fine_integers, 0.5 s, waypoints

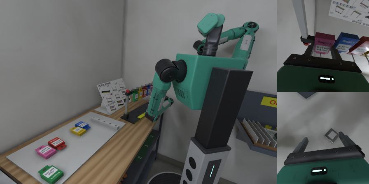R 362 -287 551, 25 -78 -58, 25 63 -74, 110. L 618 78 209, 68 61 40, -67 75 0, 55. Base. Camera -608 605 608, 91 -27 -31, -25 -96 9
36187,-28685,55113,1713,25143,-12125,11000,61776,7766,20909,-4239,11005,6426,5486,0,0,0

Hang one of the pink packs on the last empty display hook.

36182,-28708,55103,1718,25125,-12140,11000,62915,8808,20636,-4231,11010,6429,5266,0,2,-2
